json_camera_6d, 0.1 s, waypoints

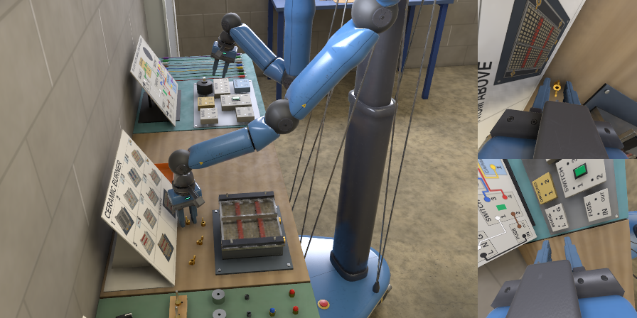R -79 -347 1937, -23 71 67, 97 24 7, 29. L -162 194 1524, 2 83 56, 91 -25 33, 29. Base. Camera 1841, -2 -83 -56
{"right": {"position": [-0.079, -0.347, 1.937], "rotation": [0.112, -0.665, 0.739, 0.967, 0.244, 0.073], "gripper": 0.029}, "left": {"position": [-0.162, 0.194, 1.524], "rotation": [-0.418, -0.503, 0.757, 0.908, -0.252, 0.334], "gripper": 0.029}, "base": [0.000, 0.000, 0.000]}

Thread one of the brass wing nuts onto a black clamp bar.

{"right": {"position": [-0.079, -0.347, 1.937], "rotation": [0.110, -0.667, 0.737, 0.968, 0.241, 0.073], "gripper": 0.029}, "left": {"position": [-0.162, 0.194, 1.523], "rotation": [-0.421, -0.498, 0.758, 0.907, -0.248, 0.340], "gripper": 0.000}, "base": [0.000, 0.000, 0.000]}
